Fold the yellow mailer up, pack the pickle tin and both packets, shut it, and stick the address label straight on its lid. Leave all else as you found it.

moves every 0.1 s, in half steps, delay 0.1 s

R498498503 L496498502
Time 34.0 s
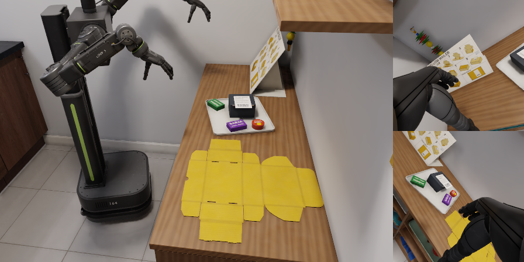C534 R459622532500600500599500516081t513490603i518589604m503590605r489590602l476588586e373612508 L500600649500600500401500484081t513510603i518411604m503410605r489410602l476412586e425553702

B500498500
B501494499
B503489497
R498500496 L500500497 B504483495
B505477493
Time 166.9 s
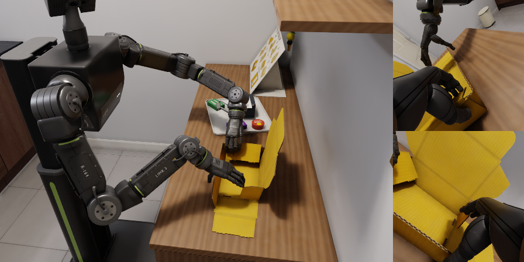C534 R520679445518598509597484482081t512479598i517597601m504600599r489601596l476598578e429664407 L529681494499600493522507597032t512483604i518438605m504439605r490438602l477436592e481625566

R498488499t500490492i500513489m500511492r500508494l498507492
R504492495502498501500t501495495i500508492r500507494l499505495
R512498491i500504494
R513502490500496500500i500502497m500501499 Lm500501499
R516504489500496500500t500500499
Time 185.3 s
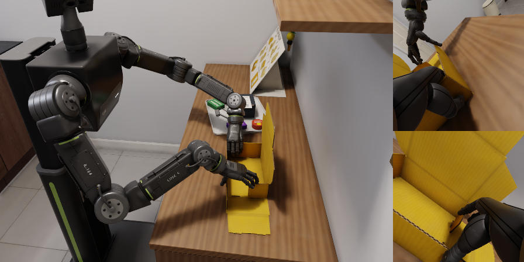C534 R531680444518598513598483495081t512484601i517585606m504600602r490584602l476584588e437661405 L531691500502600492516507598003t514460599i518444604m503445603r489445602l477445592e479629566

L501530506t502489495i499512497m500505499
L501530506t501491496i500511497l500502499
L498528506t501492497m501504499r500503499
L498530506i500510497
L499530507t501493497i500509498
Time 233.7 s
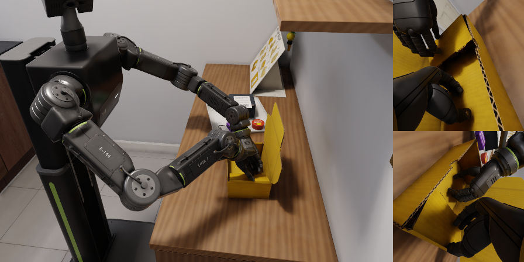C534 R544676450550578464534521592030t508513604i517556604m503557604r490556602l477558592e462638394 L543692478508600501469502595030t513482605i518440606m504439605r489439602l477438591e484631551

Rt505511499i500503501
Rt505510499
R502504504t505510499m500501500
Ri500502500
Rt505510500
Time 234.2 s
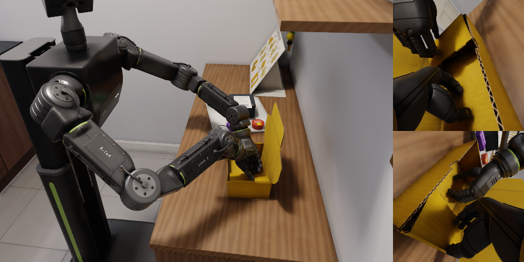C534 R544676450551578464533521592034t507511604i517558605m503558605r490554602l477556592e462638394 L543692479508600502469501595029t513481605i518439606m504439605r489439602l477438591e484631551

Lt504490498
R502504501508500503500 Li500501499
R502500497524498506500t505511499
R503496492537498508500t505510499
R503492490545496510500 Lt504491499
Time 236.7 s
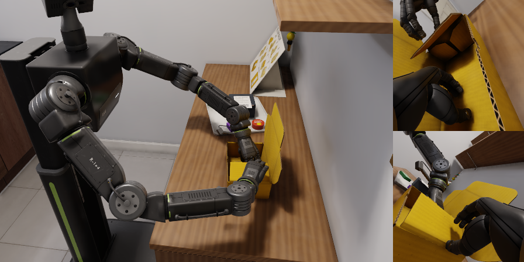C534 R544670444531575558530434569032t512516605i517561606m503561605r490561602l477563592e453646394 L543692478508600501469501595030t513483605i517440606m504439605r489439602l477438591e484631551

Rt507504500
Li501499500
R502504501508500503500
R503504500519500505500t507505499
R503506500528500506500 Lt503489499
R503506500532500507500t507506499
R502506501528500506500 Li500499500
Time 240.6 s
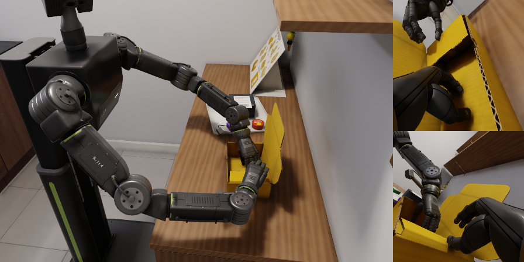C534 R544671446528564572533423555026t513522604i517561606m503561605r490561602l477563592e456647400 L543692479508600501469502595030t512481605i518439606m504439605r489439602l477438591e484631551

Rt497487501 Lt505492499i499500500
hold
Rt497487501
Rt497487501
Lt506493499
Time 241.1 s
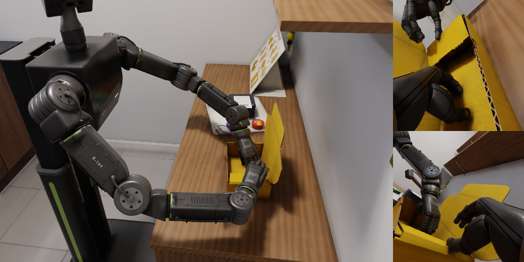C534 R544671446528564572533424555029t512519604i517561606m503561605r490561602l477563592e455647400 L543692478508600501469501595030t512481605i517439605m504439605r489439602l477438591e484631551

Rt498488500 Li500501500
Rt499489500
hold
hold
R501502483496504505500t500491500 Lt507493499
R497494465490508510500
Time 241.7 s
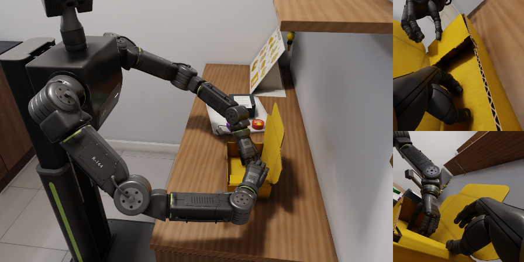C534 R544671446528564571533424556031t511517605i517561606m503561605r490561602l477563592e455647399 L543692478508600501469501595030t512482604i517439605m504439605r489439602l477438591e484631551

R493486444483514512500 Lt507493500
R489486433479516514500 Li500501501
R489492429475518513500t501496500e464480426 Lt507492500
R492504428473520515500t502500500
R494518432473520512500t501506500
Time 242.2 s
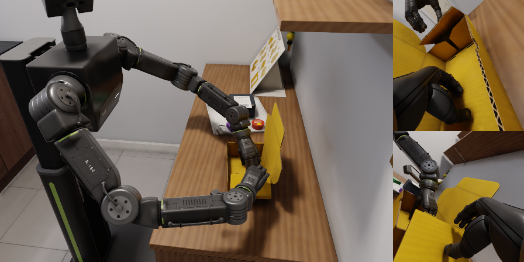C534 R542669433528576558546436562039t511509605i517561606m503561605r490561602l477563592e448645386 L543692478508600501469501595030t512483605i518440606m504439605r489439602l477438591e484631551

R495532438473518512500t501508500
R496548449475514509500t500507500
R498556463479512507500
R500550490492506504500t500502500 Li499500500
R505538514503500500500
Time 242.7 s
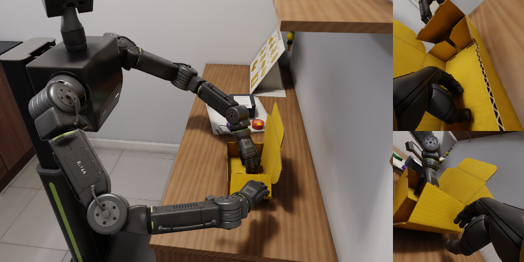C534 R540677422528587541557451566031t512517605i517561606m503561605r490561602l477563592e444643380 L543692478508600501469501595030t512483605i518440606m504439605r489439602l477438591e484631551

R507518531518492496500
R509502540529486495500
R510494546537482491500
R509496550539480489500i501501500
R511498551534482489500 Lt508491499i500499500
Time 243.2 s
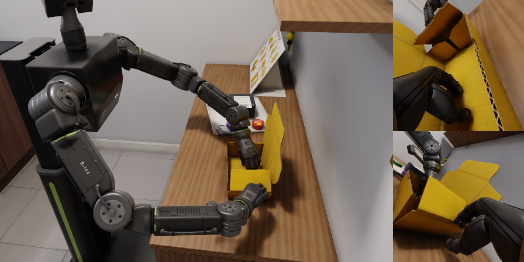C534 R541679428528578557550438560031t513517605i517561606m503561605r490561602l477563592e448647390 L543692478508600502469501595030t512483605i518440605m504439605r489439602l477438591e484631551

R509500547526486490500
R507500533515490494500
Li499500500
R504502505503498500500
hold
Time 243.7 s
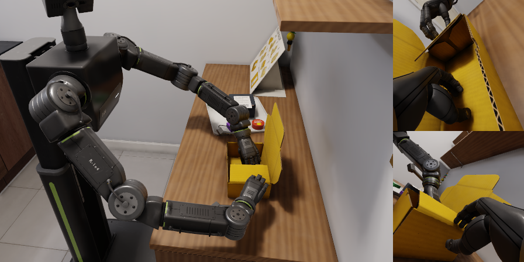C534 R542678436527567570541427554031t513517605i518561605m503561605r490561602l477563592e453648396 L543692478508600502469501595030t512482605i518439605m504439605r489439602l477438591e485631551

Lt508492499
hold
R505502504
R505502506
R506504512 Li499501500
R507506513
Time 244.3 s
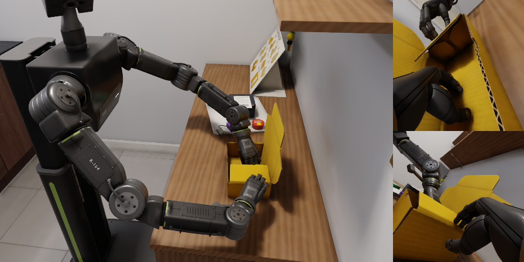C534 R542678437527566570541427554030t513517605i518561605m503560605r490561602l477563592e453648397 L543692478508600502469501595030t513482604i518439605m504439605r489439602l477438591e485631551

R507508513 Lt508493500i500501501
R506512512m500501501
R505514514 Li500501501
R506518515m500503503
R507520518
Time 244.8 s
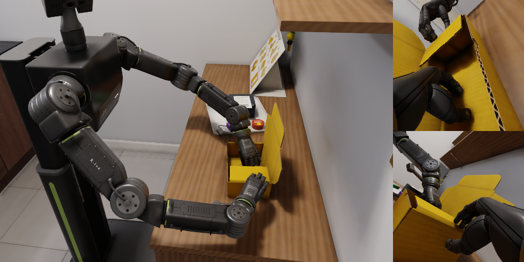C534 R542678438527566570541426553030t513517605i518561605m503559603r490561602l477563592e454648398 L543692478508600502469501595030t512483605i517440605m504439605r489439602l477438591e485631551

R507520518
Rm500504504
Li501499500
hold
Rm500505505
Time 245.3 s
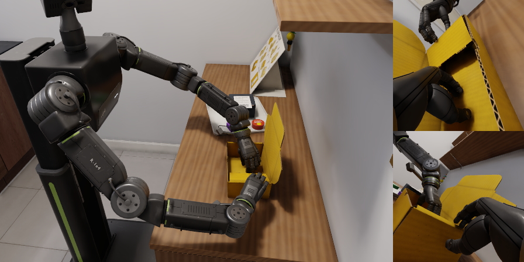C534 R543678439528565570541425553030t513517605i518561605m504559603r490561602l477563592e454648399 L543692478508600502469501595030t512483605i517440605m504439605r489439602l477438591e485631551

Li501499500
Rm500506506 Lt509492499
hold
hold
Rm499507505
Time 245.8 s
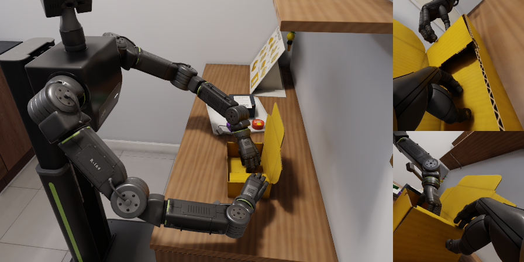C534 R543678439528565571541425553030t513517605i518561605m504559605r490561602l477563592e454648399 L543692478508600502469500595030t512482605i517440605m504439605r489439602l477438591e485631551

Rm499508505 Li501499501
hold
Rm499509505
Rm499506503
R504514508m500502501r499500501
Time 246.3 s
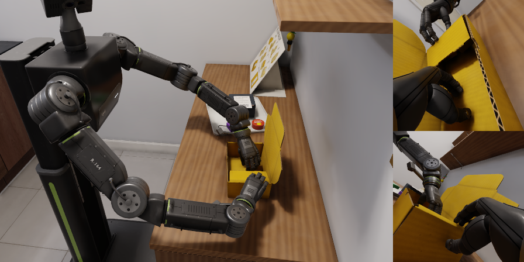C534 R543679440528565570541426553034t513517605i518561605m503568610r490561601l477563592e454648399 L543692478508600502469501595030t513482605i518439605m504439605r489439602l477438591e484631551

R502518507m500495498 Lt508493499
R504522508i500499500m501494497
R504526508
Ri499498500m500493497
Rm500492496r499498502
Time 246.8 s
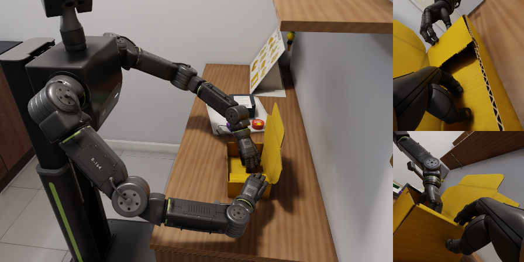C534 R543679440529565570540425553034t513518605i518562606m503567608r490563601l477563592e454648400 L543692478509600501469501595030t513482605i518439606m504439605r489439602l477438591e484631551

R505516509m500490496r499497502
R506506512i500497499m500490495 L497536500
R505500516486500502500m500490496r499497502e489500481
R503496520472504496500i500498499m500491497
R501498521460506489500i500501500m500493498 Lt508493499
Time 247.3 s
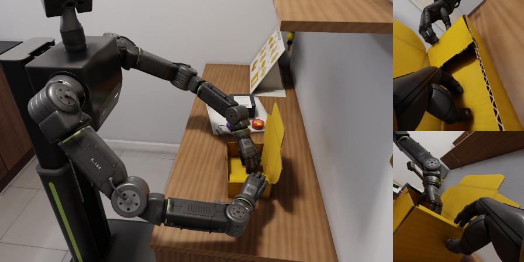C534 R543678440530567568540427555030t513518605i517559605m503560603r489558601l477563592e452649397 L543692478508600501469501595030t513482604i518440605m504439605r489439602l477438591e484631551

R500500520455506486500r500503503 Li500499500
R500502520455504483500m500497500r500504502 Lt507493499
R500502513456504481500m500498501r501502500
R500504510456502481500m500499502r501501499
R500506510455500480500t501502500m501500502 Lt507493500
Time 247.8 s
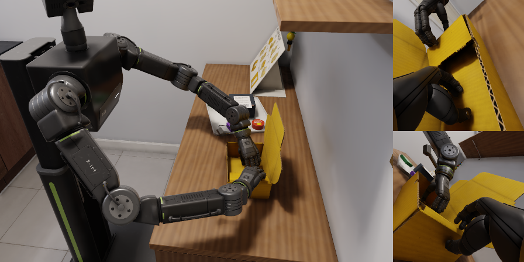C534 R543678443540581542536443574029t512516605i517560605m503556603r489561603l477563592e448648390 L543692478508600501469501595030t513482604i518439605m504439605r489439602l477438591e484631551

R501508511455498480500m501501501r500500499
R501510511456494481500t501503500m501502501
R503514510458490483500t500503499
R501518508457488484500m500502500
R502522507456484489500m499501500 Lt506493500
